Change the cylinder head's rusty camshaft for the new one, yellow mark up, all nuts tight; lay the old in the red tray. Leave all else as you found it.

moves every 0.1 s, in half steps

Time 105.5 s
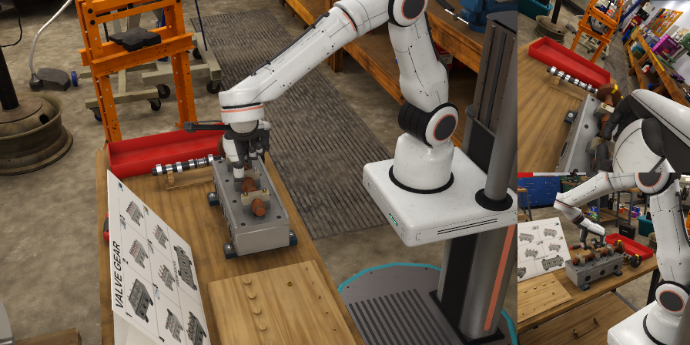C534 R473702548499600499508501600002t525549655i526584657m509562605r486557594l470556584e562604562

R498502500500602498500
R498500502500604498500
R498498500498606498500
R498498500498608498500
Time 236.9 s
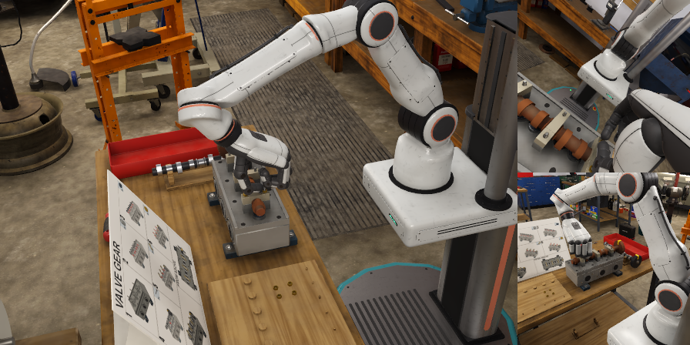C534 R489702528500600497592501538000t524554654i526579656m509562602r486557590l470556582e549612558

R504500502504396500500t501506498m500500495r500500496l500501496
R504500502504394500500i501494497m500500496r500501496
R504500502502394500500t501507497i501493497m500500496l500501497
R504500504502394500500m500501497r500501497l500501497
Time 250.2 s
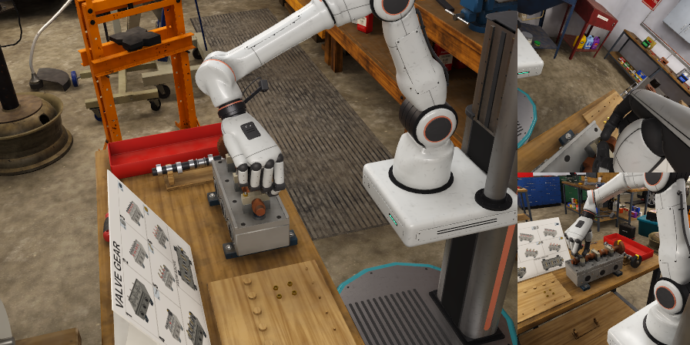C534 R487702528498600498558500419000t524554655i526578657m509564589r485561579l469559572e560603572

hold
R502502502502510498500t501510495i501492496
R502502504502524500500t500504498i500497498
R502500504502554500500t500499500i500501500
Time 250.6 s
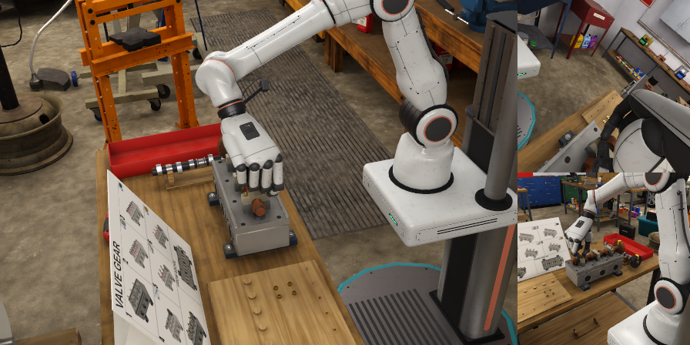C534 R487702528499600499552500414000t524554655i526578657m509564589r485561579l469559572e561603573

R502500504502586500500i500501500
R502500506500598502500t501498500i500502500
R502498506500596504500t501497500i500503500
R504498506500588504500t501496500i500504500
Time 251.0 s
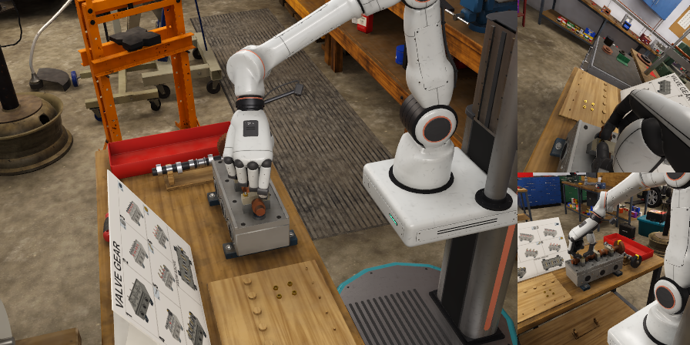C534 R487702529501600500487501401000t525551655i526580657m509564589r485561579l469559572e579598577

R504496504500580504500t500497500i500504500m500499503r500499502l500499502
R502496504500568506500t499499500m500499508
R500496502500560506500i499501500m500499508r500497508l501497507
R502498502502552504500m500500509r500498506l501499504
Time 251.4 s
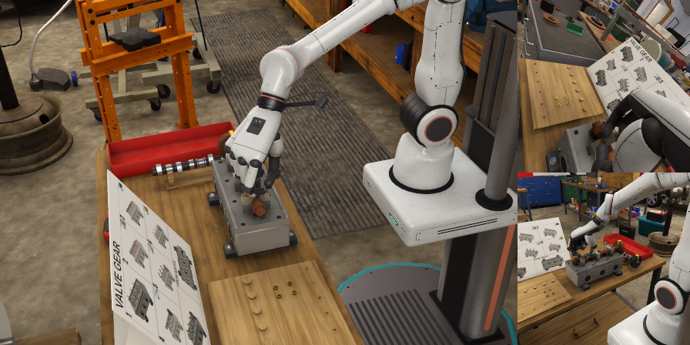C534 R487702529501600500439500421003t524549655i526584657m509563596r486559583l469558575e595597579

R502498502502546504500t500501500m500499508l501498508
R502496502502542504500m500498506r500500503l501499506
R502496502502540504500m500499505r500500503
R502498502500536504500r500500503
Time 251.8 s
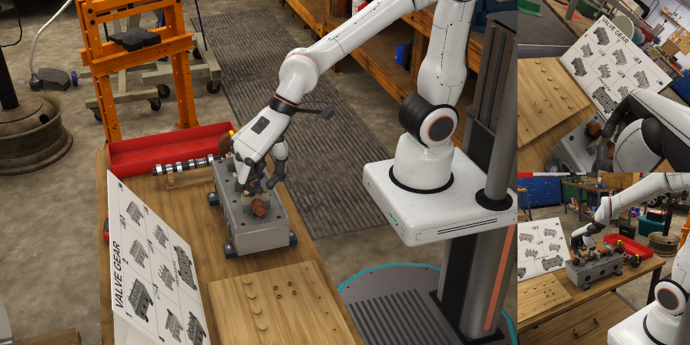C534 R488702529501600500416501446001t524550655i525584657m509561604r486558589l469555583e602597582

R500498502500534502500r500500503l501500501
R500498502502532502500r500500503
R500498502502532502500r500500503
R500496500502534502500
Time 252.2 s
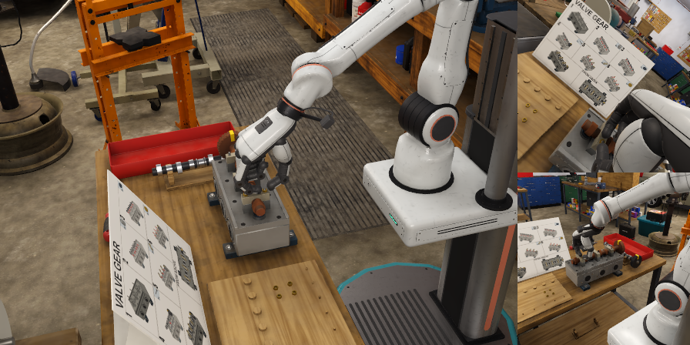C534 R488702530501600500405500469001t524550655i525584657m509561605r486558593l470555584e604598584

R500496500502536502500
R500498500502540500500
R500498500502546500500
R500498500502556502500
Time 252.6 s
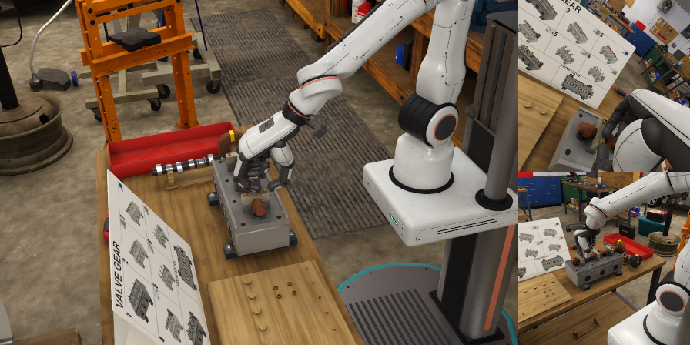C534 R488702530501600500400501500001t524550655i525584657m509561605r486558593l470555584e602597584

R502498500502562502500
R502498500502572500500
R504500498502580500500
R504502496502586500500
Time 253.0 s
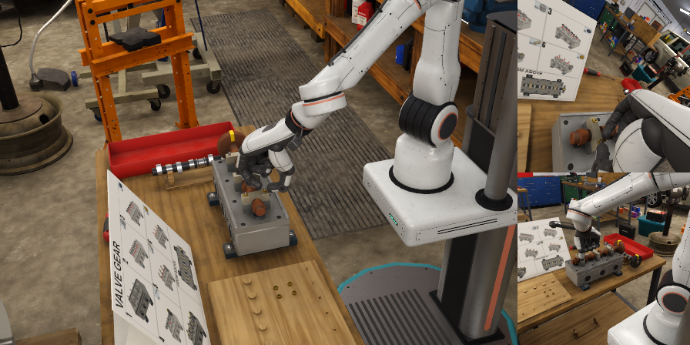C534 R489702530500600499414501551001t524550655i525584657m509561605r486558593l470555584e593597579

R502502496502590498500
R500502498502594498500
R500502498502598498500
R500502498502602498500
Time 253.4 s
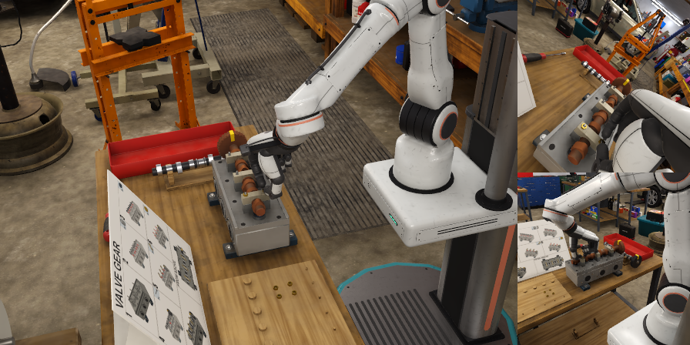C534 R490702529499600499469501595001t524550655i525584657m509561605r486558593l470555584e577600564

R500500498500604496500
R500500498500604496500
R498500500500604498500
R498502500500602498500
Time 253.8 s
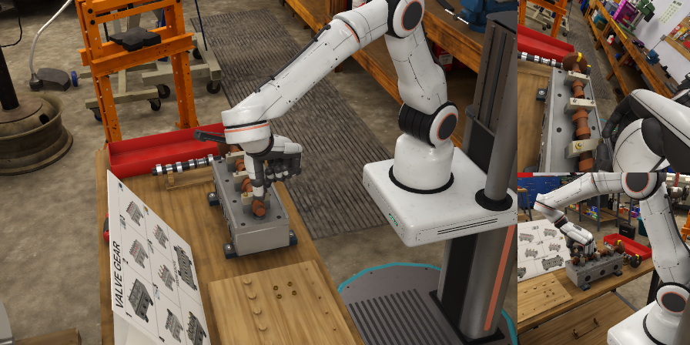C534 R489702528499600499546501589001t524550655i525584657m509561605r486558593l470555584e559607554

R498500500498604498500
R498500500498606498500
R498498502498604500500
R498498504498604500500
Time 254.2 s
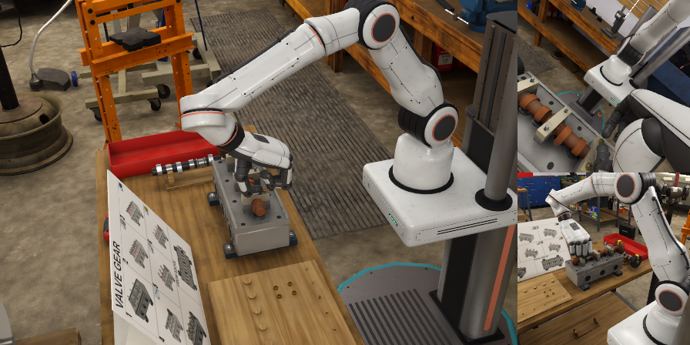C534 R489702528500600501596500529001t524550655i525584657m509561605r486558593l470555584e548612557

R498498504496600500500
R498500504496572500500
R500498504496532502500
R502496502
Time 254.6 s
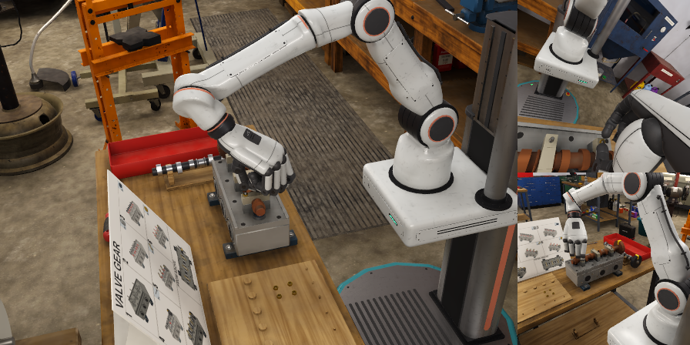C534 R488702528500600500597500477001t524550655i525584657m509561605r486558593l470555584e548611563

R502498502496500502500
hold
R502498502i500499500
R502496502500498500500t500505500i500495500
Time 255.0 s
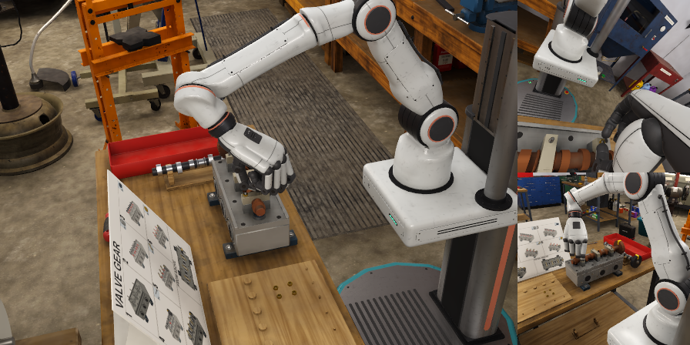C534 R488702528500600499597500477001t524550655i525584657m509561605r486558593l470555584e549610564

R502498502500496500500
R502498500500490500500t500505500i501495500
R502498500500484500500t500499500i501495500
R502500500500474500500t500500499i500499499
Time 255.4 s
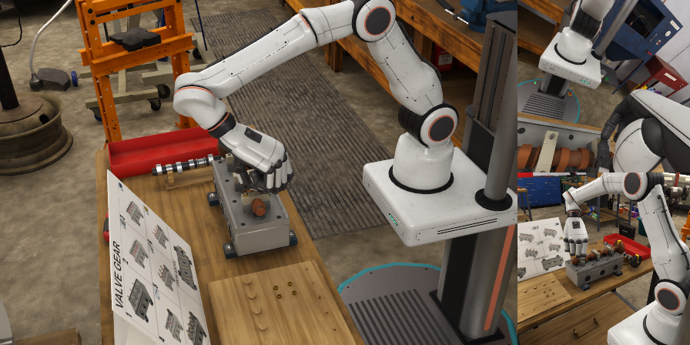C534 R488702528500600499599500485000t524554655i526579657m509561605r486558593l470555584e548611563

R504500502500462500500t501503498i501497498m499500498r500500498l500500499
R502500502500438500500m500500496r500500497l500501497
R504498502502412500500i501496498m500500496r500500496
R504500502502398502500t500504498m500500496r500500496l501501497
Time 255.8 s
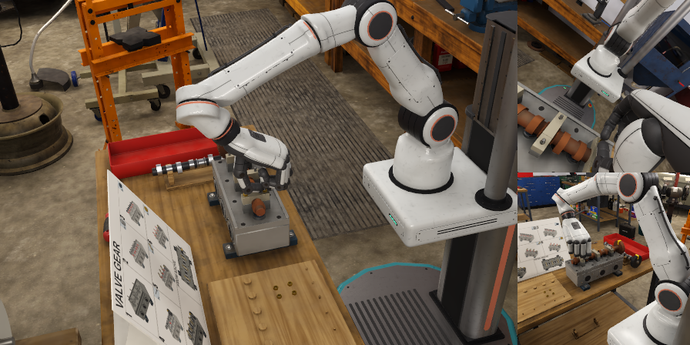C534 R489702528500600498595501530000t525554655i527579656m509562602r486558591l469556582e549612558

R504500504502392500500t500505498i500495498m500500496r500501496l501501497
R502500504504392500500m500500496l500501497
R502500502504392500500t501506497i501494498m500501496r500501497l500501497
R502500502502392502500m500501497r500501497
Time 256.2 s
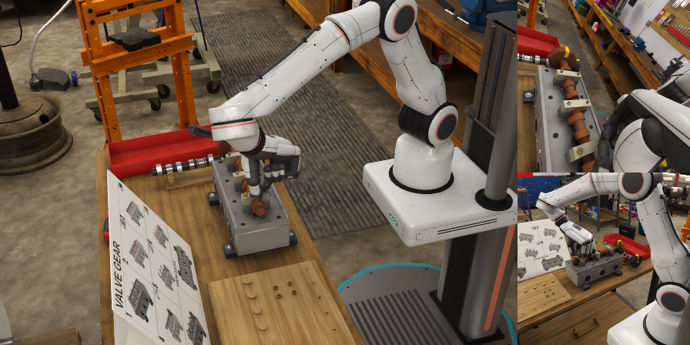C534 R489702528501600498543501590000t524554655i526579656m509562597r486558587l469558578e559607555

R502500504502392502500t501507497i501493497m500501497r500501497l501500498
R502500504502392502500
R500500502502394500500t501508496i501492496m500500497r499501498l500500498
R500500502500398500500
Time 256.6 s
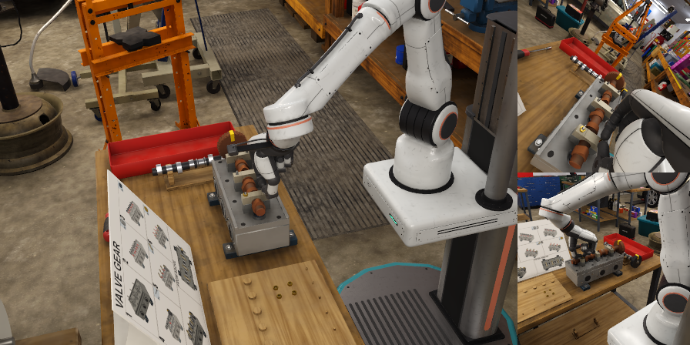C534 R489702529502600500464501593000t524554655i526579656m509563594r486559584l470558576e577600564

R500500502500400502500t502509495i502490495m500500497r499501497l500501498
R500500502500406502500
R498498502498408502500t502510495m500501498r500501497l500501498
R498498502498416502500
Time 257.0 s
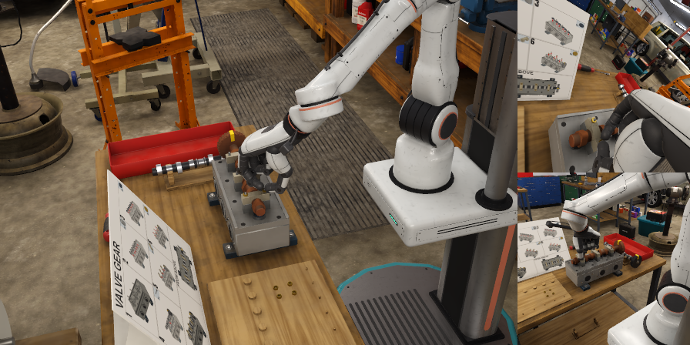C534 R489702530502600501411501545000t524554655i526579656m509563591r485560581l469559574e593597579

R498498500498424502500
R498498500498432502500
R498498500498444502500
R498498500498452502500
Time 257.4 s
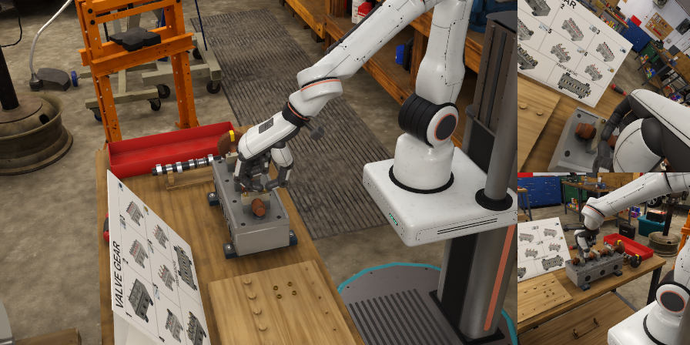C534 R488702530501600501400502495000t524554655i526579656m509564590r485560580l468559573e602597584

R500500500498458502500
R500500500498462502500
R500500500498464502500
R500500500498466500500
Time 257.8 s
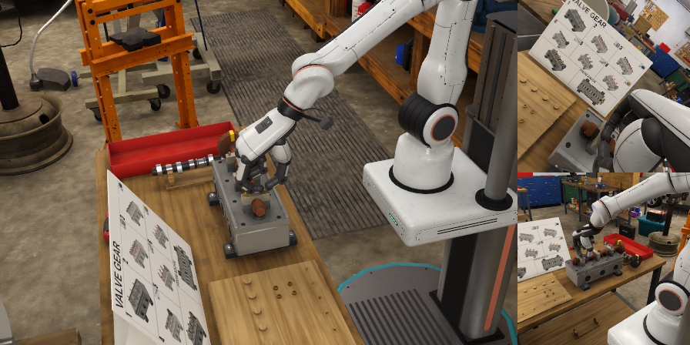C534 R488702530500600501406500465000t524554655i526579656m509564590r485560580l468559573e604598584

R500500500498466500500
R500500498500466500500
R500500498500464500500
R500500498498462500500
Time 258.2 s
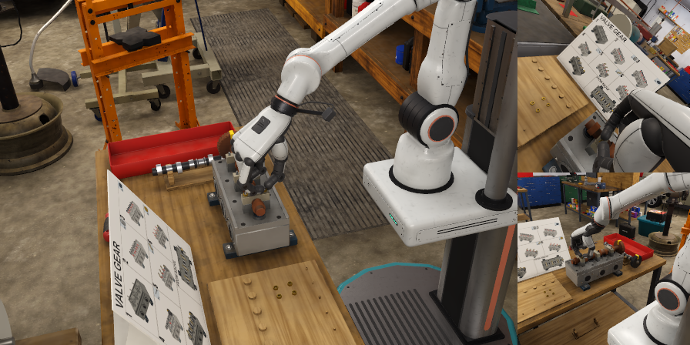C534 R488702530500600501419501442000t524554655i526578656m509564590r485560580l468559573e602597582

R500500500498460500500
R500500500500454500500
R500500498500448500500
R500500498498442500500
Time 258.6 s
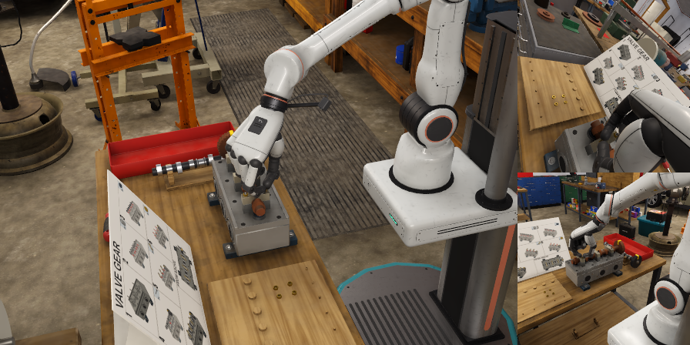C534 R487702529499600501444500417000t524554655i526578657m509564590r485560580l468559573e595597579

R502500500498434498500
R502500500500426498500
R502500498500416498500
R502502498500406498500
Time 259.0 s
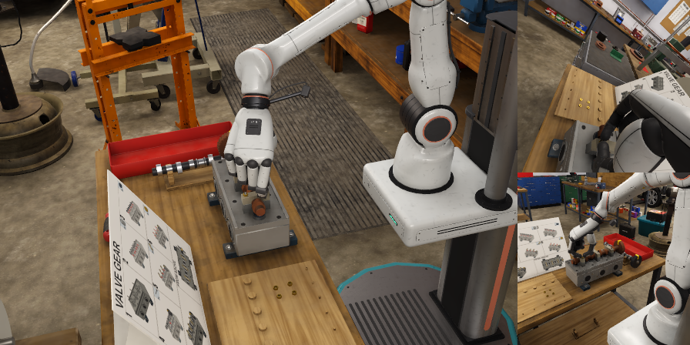C534 R487701529498600500497500400000t524554655i526578657m509564590r485560580l468559573e579598577

R502502498502398496500
R504502498502402496500
R502502500502440496500
hold
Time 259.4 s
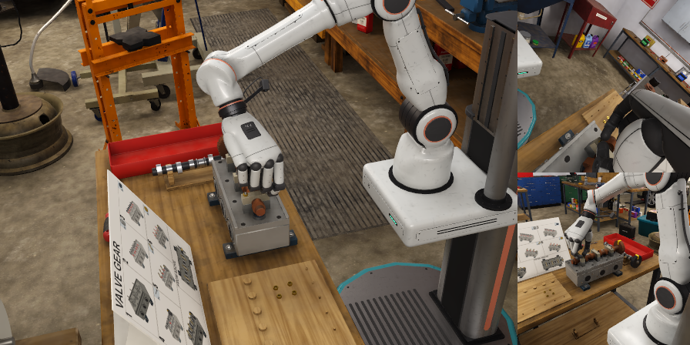C534 R487701528498600499558500418000t525553655i526578656m509564590r485560580l468559573e561603572

hold
hold
R502502502500510500500t501506497i501495498m500500499
R502502502500524500500t500500501i500499500m500500499
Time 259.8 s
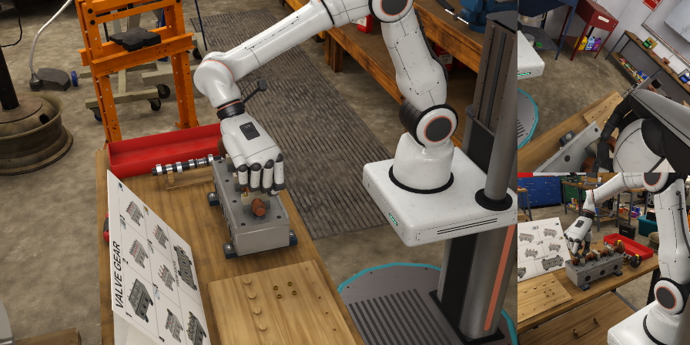C534 R487702528499600499556500417000t524553655i526578656m509564590r485560580l468559573e560603572

R502500504500554500500t500499500i500501500m500500501
R500500506502584500500t500498500i499502500m500500501
R502500506500596502500t500497500i499503500
R502498506500598504500t500497500i499504500
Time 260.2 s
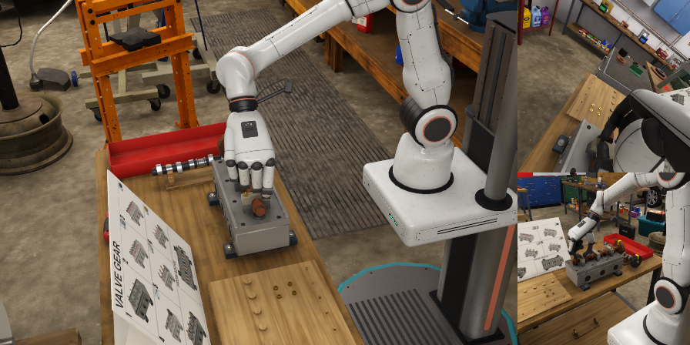C534 R487702528501600500505500400000t524551655i526580656m509564590r485560580l468559573e574599576

R502496506500588504500t501497500i500503500
R502496504500580506500t501499500i500503500m500498504r500498503l501498503
R502498502500570506500m500498509r500499505l500499505
R504496502500560504500t500501500m500498510r500499505l501499504
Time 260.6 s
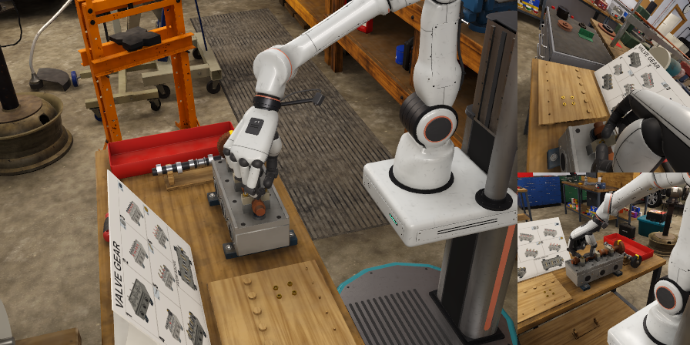C534 R487702529501600500447501415002t525549655i526584656m509562594r486559583l469557576e592597579

R502496504502552504500m499500509r500498509l502497505
R502498502502546504500m499500506r500498507l502497505
R502498502500544504500r500499507
R500498502500540504500m500500503r500500503l500500503
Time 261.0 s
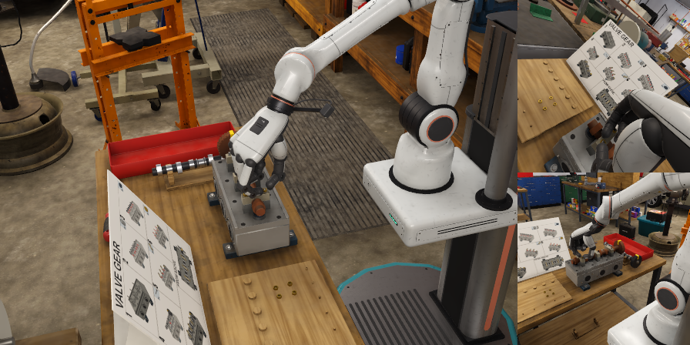C534 R488702529501600500420501440001t525550655i526584657m509561604r486557591l470555582e601597581

R500496502502534504500m500501502r500500502
R502496502502532502500l500501502
R502498502500534502500r500500501
R500498502500534502500
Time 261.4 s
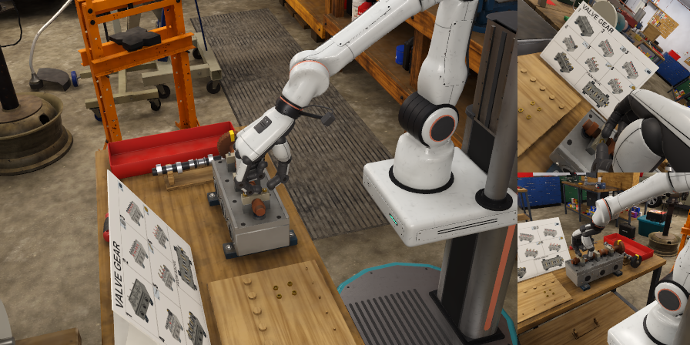C534 R488702530501600500407501463001t525550655i526584657m509562605r486557594l469555584e604598583

R500498500502534502500
R500498500502536502500
R500498500502540500500
R500496500502546500500
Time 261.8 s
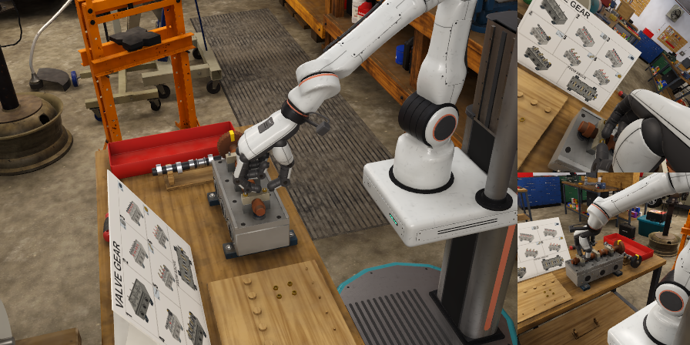C534 R488702530501600500401501490001t525550655i526584657m509562605r486557594l469556584e603598584

R500496500502556502500
R502498500502564502500
R502500498502572500500
R504502498502580500500
